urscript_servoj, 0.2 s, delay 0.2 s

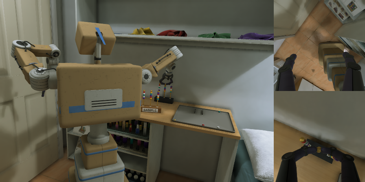R joints -6 121 -21 79 -28 21 -146, 419 -713 163, 53 -21 -82, -37 -93 0, 8, tips 0 -14 130, 0 11 130. L joints 122 26 -106 98 -84 25 -110, 409 217 136, 0 0 -100, 0 -100 0, 126, tips 0 75 146, 0 -74 147. Torso joints 388. Base. Camera -984 233 521, 88 -41 -25, -41 -91 5
servoj([-0.1124, 2.1201, -0.3647, 1.3792, -0.4866, 0.3688, -2.5467]) # right
rq_move(238) # right
set_thumb([0.000, -0.014, 0.130]) # right
set_index([0.000, 0.011, 0.130]) # right
servoj([2.1250, 0.4459, -1.8424, 1.7039, -1.4638, 0.4315, -1.9210]) # left
rq_move(0) # left
set_thumb([0.000, 0.075, 0.146]) # left
set_index([0.000, -0.074, 0.147]) # left
set_torso([0.388])
set_base([0.000, 0.000, 0.0000])

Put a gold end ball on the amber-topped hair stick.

servoj([-0.1136, 2.1189, -0.3650, 1.3803, -0.4868, 0.3673, -2.5468]) # right
rq_move(206) # right
set_thumb([0.000, -0.024, 0.131]) # right
set_index([0.000, 0.021, 0.131]) # right
set_base([0.000, 0.000, 0.0001])
